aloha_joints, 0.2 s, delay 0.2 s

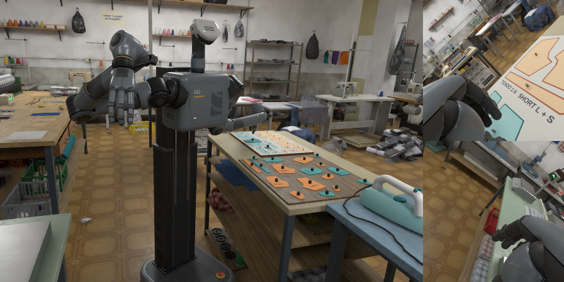R joints -37 69 73 139 77 -103 49, 331 -491 399, 0 0 -100, 82 -57 0, 96, tips 17 -13 122, 29 106 123, 6 107 125, -18 107 121. L joints -36 7 73 100 -8 -79 67, -189 706 75, -17 9 -98, 77 -61 -19, 25, tips 17 -26 124, 25 -68 125, 6 -68 125, -13 -40 67. Torso joints 710. Base. Camera 1131 -904 583, -70 65 -28, 67 74 4
[-0.634, 0.126, 1.275, 1.750, -0.141, -1.379, 1.166, 0.26, 0.017, -0.026, 0.124, 0.025, -0.068, 0.125, 0.006, -0.068, 0.125, -0.013, -0.040, 0.067, -0.650, 1.205, 1.275, 2.422, 1.337, -1.789, 0.856, 1.00, 0.017, -0.013, 0.122, 0.029, 0.106, 0.123, 0.006, 0.107, 0.125, -0.018, 0.107, 0.121, 0.710, 0.000, 0.000, 0.000]

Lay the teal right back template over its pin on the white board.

[-0.620, 0.093, 1.136, 1.931, -0.100, -1.403, 1.023, 0.29, 0.017, -0.024, 0.124, 0.025, -0.069, 0.125, 0.006, -0.069, 0.125, -0.013, -0.040, 0.067, -0.650, 1.205, 1.275, 2.423, 1.337, -1.789, 0.856, 1.00, 0.017, -0.013, 0.122, 0.029, 0.106, 0.124, 0.006, 0.107, 0.125, -0.018, 0.107, 0.121, 0.711, 0.000, 0.000, 0.000]
